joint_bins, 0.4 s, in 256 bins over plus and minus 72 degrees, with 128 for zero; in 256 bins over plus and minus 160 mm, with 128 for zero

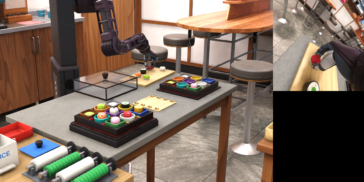R joints -1 19 -36 107 2 -59 20, 379 -41 37, 0 0 -100, 93 37 0, 29, tips 12 18 105, 20 60 106, 5 60 106, -8 34 55, -17 33 50. Torso joints 830. Base. Camera -461 -1998 607, 34 88 -32, 93 -36 -1

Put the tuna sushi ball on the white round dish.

128 128 128 129 128 126 128 38 127 130 127 128 126 127 128 126 128 128 128 126 128 128 126 128 128 128 128
